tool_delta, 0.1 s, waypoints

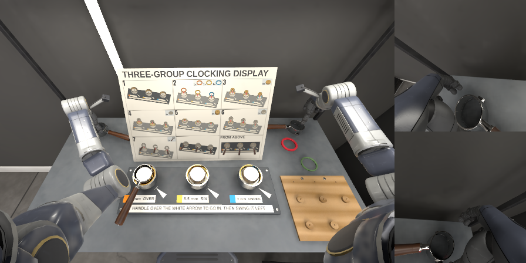R 487 556 510, 0 100 0, 52 0 86, 83, tips 15 -2 125, 24 96 126, 6 96 126, -10 40 66, -21 39 60. L -478 611 496, 0 100 0, 70 0 -72, 83, tips 15 2 124, 24 -96 126, 6 -95 126, -10 -40 66, -22 -39 60. Base. Head 0 53. Camera 657, 0 80 60, 100 0 0

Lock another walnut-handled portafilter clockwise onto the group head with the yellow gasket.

R500499500t500500500i500500500m500500500r500501499l500500500 L500500514500500501499t500499500i500502500m500501500r500499500l500500500 B500500500 E499500
